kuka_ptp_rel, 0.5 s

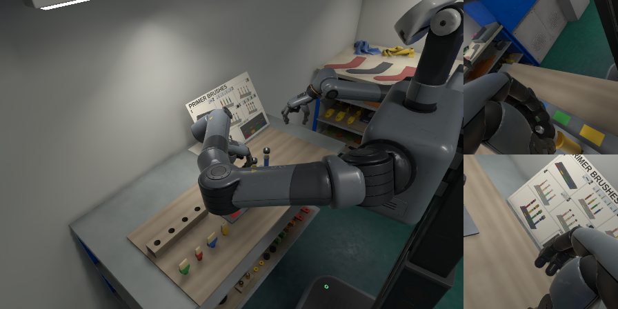R joints -11 64 0 133 54 -63 16, 476 -310 174, 1 0 -100, 94 34 0, 55, tips 16 10 124, 27 82 124, 6 82 124, -13 40 67. L joints 70 51 -71 94 120 -73 -77, 512 66 159, 0 0 -100, 59 81 0, 20, tips 17 -30 123, 25 -66 125, 6 -65 124, -14 -43 56. Torso joints 751. Camera 38 711 875, 48 -61 -63, -81 -58 -6

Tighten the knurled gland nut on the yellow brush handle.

R: PTP_REL {A1 0.16, A2 -0.01, A3 -0.24, A4 0.05, A5 -0.22, A6 -0.07, A7 0.19}
R: GRIP(55.0)
L: PTP_REL {A1 2.66, A2 -8.68, A3 -0.44, A4 -9.12, A5 -0.96, A6 -16.27, A7 -20.88}
L: GRIP(25.6)
L: SET_thumb({thumb_x 0.1, thumb_y 12.8, thumb_z 2.2})
L: SET_index({index_x 0.0, index_y -7.5, index_z 0.8})
L: SET_middle({middle_x 0.0, middle_y -8.8, middle_z 1.4})
